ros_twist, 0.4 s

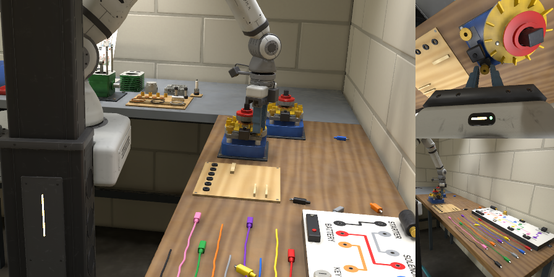R 251 -467 83, 0 0 -100, 89 -46 0, 25. Base. Camera -1195 -299 473, 96 -2 -28, -1 -100 4

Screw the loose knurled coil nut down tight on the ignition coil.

twist: {linear: {x: 0.000, y: 0.000, z: -0.001}, angular: {x: 0.00, y: 0.00, z: 1.34}}
gripper: {position: 0.025}
cmd_vel: {linear: {x: 0.000, y: 0.000}, angular: {z: 0.000}}
